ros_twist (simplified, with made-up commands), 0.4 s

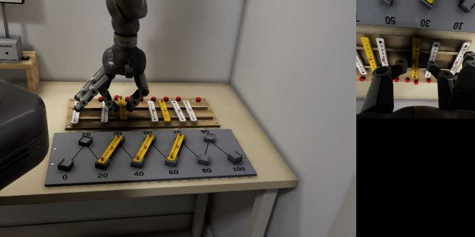R 587 91 39, -1 2 -100, -63 78 2, 15, tips 0 -21 175, 30 118 163, 0 18 178, -30 118 163. Camera -144 -406 520, 79 35 -50, 45 -89 10

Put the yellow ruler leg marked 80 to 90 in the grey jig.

twist: {linear: {x: -0.009, y: -0.172, z: 0.066}, angular: {x: 0.00, y: 0.01, z: -0.22}}
gripper: {position: 0.001}
thumb: {thumb_x: 0.000, thumb_y: 0.000, thumb_z: 0.000}
index: {index_x: 0.000, index_y: -0.005, index_z: 0.004}
middle: {middle_x: 0.000, middle_y: 0.000, middle_z: 0.000}
ring: {ring_x: 0.000, ring_y: -0.002, ring_z: 0.002}
